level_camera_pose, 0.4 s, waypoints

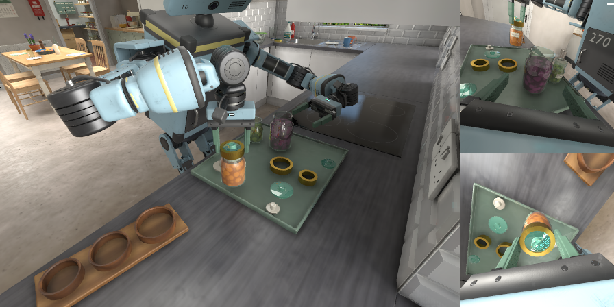R -3 318 483, 1 100 1, -100 1 3, 64. L 275 368 757, -88 27 -39, -41 -1 91, 110. Base. Camera 1381, -1 57 82, 100 2 0
R499579371501600501400501503064 L569592439412527461459499591110 B500500500

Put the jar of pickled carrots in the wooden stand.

R480579356500600501402501479054
